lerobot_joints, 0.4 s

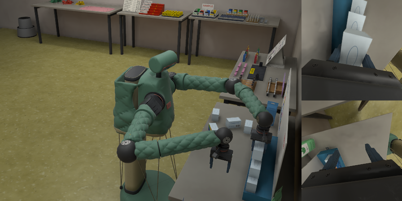R joints 133 86 -120 111 -83 100 119, 607 -612 249, 0 0 -100, -100 7 0, 79. L joints 102 -13 -92 56 -77 92 -25, 800 -377 255, 0 0 -100, -100 7 0, 55. Torso joints 604. Base. Camera 679 -1992 1334, -29 84 -46, 94 33 1
{"right_j1.pos": 132.5, "right_j2.pos": 85.6, "right_j3.pos": -119.9, "right_j4.pos": 111.1, "right_j5.pos": -83.2, "right_j6.pos": 100.2, "right_j7.pos": 119.4, "right_grip.pos": 72, "left_j1.pos": 102.3, "left_j2.pos": -12.9, "left_j3.pos": -92.3, "left_j4.pos": 56.1, "left_j5.pos": -77.3, "left_j6.pos": 91.8, "left_j7.pos": -24.7, "left_grip.pos": 50, "t1.pos": 603.9, "forward.pos": 0.0, "left.pos": 0.0, "turn_left.pos": 0.0}

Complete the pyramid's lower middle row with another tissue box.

{"right_j1.pos": 132.5, "right_j2.pos": 85.6, "right_j3.pos": -119.9, "right_j4.pos": 111.1, "right_j5.pos": -83.2, "right_j6.pos": 100.2, "right_j7.pos": 119.4, "right_grip.pos": 72, "left_j1.pos": 101.1, "left_j2.pos": -11.5, "left_j3.pos": -93.1, "left_j4.pos": 58.0, "left_j5.pos": -78.0, "left_j6.pos": 90.6, "left_j7.pos": -24.4, "left_grip.pos": 48, "t1.pos": 603.9, "forward.pos": 0.0, "left.pos": 0.1, "turn_left.pos": 0.0}
